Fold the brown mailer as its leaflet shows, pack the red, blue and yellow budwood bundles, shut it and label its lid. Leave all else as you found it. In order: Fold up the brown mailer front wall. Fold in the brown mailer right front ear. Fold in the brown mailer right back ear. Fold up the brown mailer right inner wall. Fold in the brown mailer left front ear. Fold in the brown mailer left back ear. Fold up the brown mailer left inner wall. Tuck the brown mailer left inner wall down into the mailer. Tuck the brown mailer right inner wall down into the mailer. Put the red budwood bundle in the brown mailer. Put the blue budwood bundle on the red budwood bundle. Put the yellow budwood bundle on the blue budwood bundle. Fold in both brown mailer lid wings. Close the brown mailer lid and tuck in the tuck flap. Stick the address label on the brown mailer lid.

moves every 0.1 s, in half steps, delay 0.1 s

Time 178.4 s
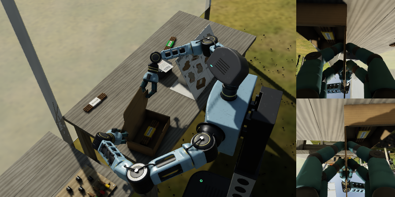C548 R480836557472569434591497458000t519492631i519508631m481508631r481492631e571780592 L449836488532569564409503542000t519507632i519491631m481491631r481507631e479778396

Ri500482490m500480490r500518490 Lt500487493i500519490m500520490r500481490
R503498500 Lt500488494
Rr500517491
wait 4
L502498497
hold
hold
hold
R511498496502516504500 L509498495500484503500
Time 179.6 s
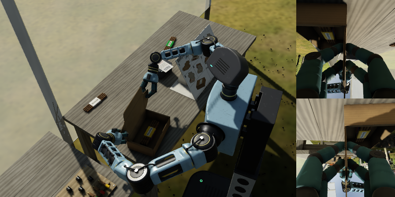C548 R480836556472569434591497458000t519494631i519507630m481507631r481493630e571780592 L449836488532569564409503542000t519505631i519492630m481492631r481506631e479778396

R519498492504532505500 L519500492501468506500
R525498487504548505500 L529500489501452506500
R527500485503558502500 L530500491499442504500
R524500483500566500500 L531500493500436503500
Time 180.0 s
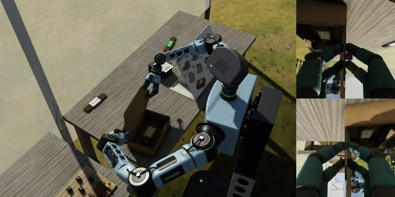C548 R483836555455570444578500438000t519493631i519507630m481507631r481494630e581778595 L452836487514570570402500519000t519506631i519492630m481492631r481505631e483776386

R522500482500568500500 L528500496500432500500
R520500478497570500500 L531500499500432500500
R519500472497568500500e520486503 L533502503501432498500e509486485
R516500469497568500500e506504499 L534500509501432498500e502506497
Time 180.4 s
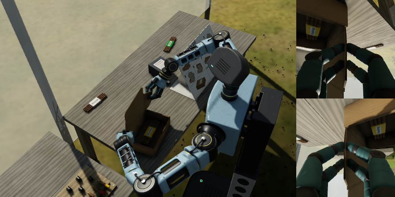C548 R486836552437570467547501412000t518493631i519506630m481508631r481495630e589775596 L456836487485571569402499479000t518506631i519493630m481492631r481505630e487772380

R511500470497570500500i500485492m500479489r500515492 L530500513503430500500e494522511
R505498471499572502500 L526500515502428501500e485538529
R502498471499574502500 L522498520502428501500
R499498472499574504500 L523500523503428502500
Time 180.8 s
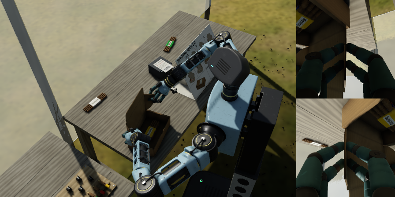C548 R487836548429570495508501400000t518493631i519506630m481507631r481494630e586779595 L460836488458570557419499441000t518506631i519493630m481492631r481506631e485777383

R498500470499572507500 L523500523505430504500
R501502470500568510500 L526502522507434508500
R503506470503564515500 L528506519510438513500
R511510470504556524500 L532512515514444521500
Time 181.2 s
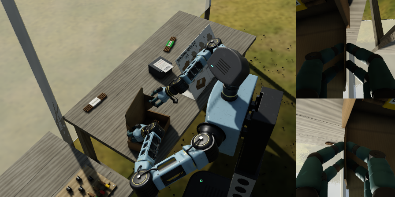C548 R487836544429567521473501404000t519493631i519506630m481507631r481494630e573789590 L462836491438568541444499417000t519506631i519493630m481492631r481506631e481786397

R518516471508546532500e445562450 L534516509518454529500
R524520476512530540500 L534522501520470536500e509558557
R528524481515516542500 L532526495522484540500e513548535
R528528484517506544500 L530530491521494542500
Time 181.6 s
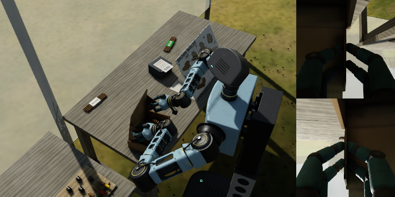C548 R490839540424549543450498414000t519493631i519507630m481507631r481494630e566799583 L468839491418548530467502406000t519506631i519493630m481492631r481506631e482796407

R527530485517502544500 L529532489520500543500
R525532487518500545500 L526536490520500543500
R524534488520500543500t500512495r500517491 L525538491520500543500
R521534489518500542500 L522538492519500540500
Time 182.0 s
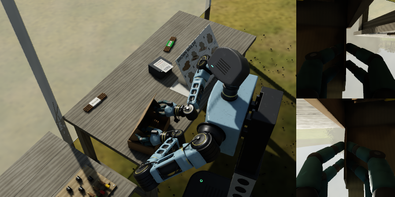C548 R494844538415522548450495414000t519493631i519507630m481507631r481493631e567806578 L472844489408522533467505406000t518506631i519493630m481492631r481506631e485804410

R517530491516500538500 L518536494517502536500e535548514
R512520491510498526500 L512526494512502524500e529536505
hold
R502502497 L504506498502500504500
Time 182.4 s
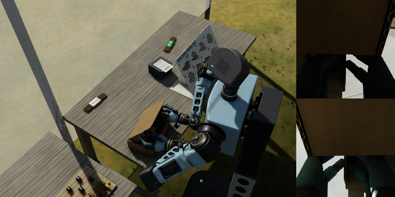C548 R496848537413504549451493413000t519493631i519507630m481507631r481493631e567811574 L474847489406505535465507406000t518506631i519493630m481492631r481506631e490810412

R501500498500500500500
hold
hold
Rt500506497i500492496m500490495r500509495
Rt500499500i500499500m500501500r500501500
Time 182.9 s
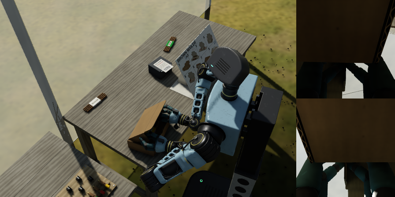C548 R496848537413504549451493413000t519492631i519507630m481507631r481492631e567811574 L474848489406504535465507406000t518506631i519493630m481492631r481506631e490810412

Rt500498500i500502500m500502500r500498500
Rt500496500i500504500m500504500r500496500
Rt500490500i500511500m500510500r500490500
Rt500490499i500509500r500490499
Rt500491499
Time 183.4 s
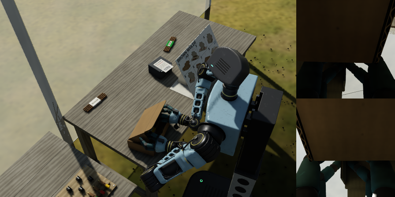C548 R496848537413504549451493413017t519482632i519515631m481515631r481485631e567811574 L474848489406504535465507407000t518506631i519493630m481492631r481506631e490810412

Rm500503500r500497500
Rt500501500
Li500517491r500483491
hold
hold
